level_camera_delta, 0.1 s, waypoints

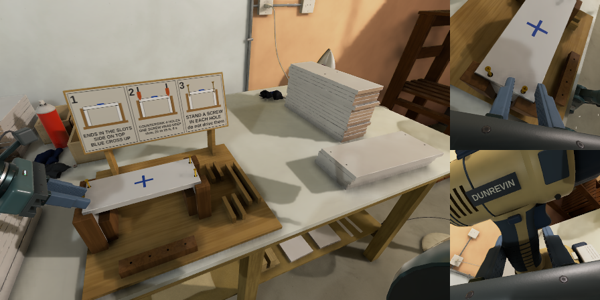R 657 94 459, 47 13 87, 64 62 -44, 50. L -306 352 321, 55 74 39, 60 -2 -80, 31. Base. Head -22 36. Camera 513, 0 58 81, 100 0 0

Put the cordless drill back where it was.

R498496499500500498490 L499465493500500500500 B500500500 E502504
